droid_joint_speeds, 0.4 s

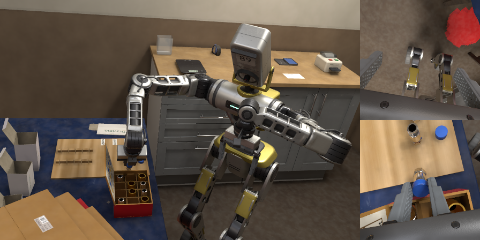R joints 98 31 -113 77 -81 103 -3, 461 -261 91, -33 -37 -87, -73 68 -2, 25. L joints 111 42 -85 110 -68 102 -109, 376 147 263, 0 0 -100, 0 -100 0, 110. Torso joints 364. Base. Camera 1339 521 995, -72 -47 -50, -59 80 11

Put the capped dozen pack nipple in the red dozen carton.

[0.29, 0.15, 0.03, 0.19, 0.17, -0.14, 0.04, 1.00, 0.00, -0.01, 0.00, -0.01, 0.00, 0.00, 0.00, 0.00, -0.002, 0.000, 0.000, 0.000]
